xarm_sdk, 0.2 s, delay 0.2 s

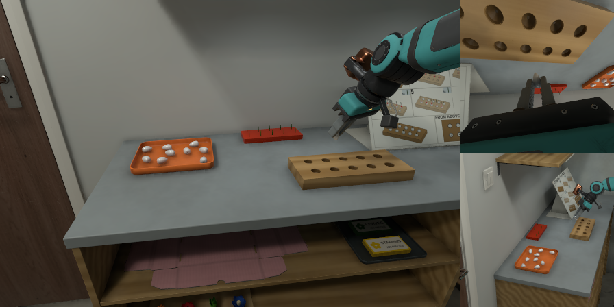R 600 -114 892, 54 6 -84, -9 100 1, 15. Camera 107 411 1155, 82 -37 -43, -42 -91 -3
arm.set_servo_cartesian([599.6, -114.1, 892.3, 179.3, 32.9, -175.4])
arm.set_gripper_position(114)

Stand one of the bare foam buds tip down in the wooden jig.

arm.set_servo_cartesian([545.2, -205.8, 874.9, 179.7, 49.2, -184.1])
arm.set_gripper_position(104)
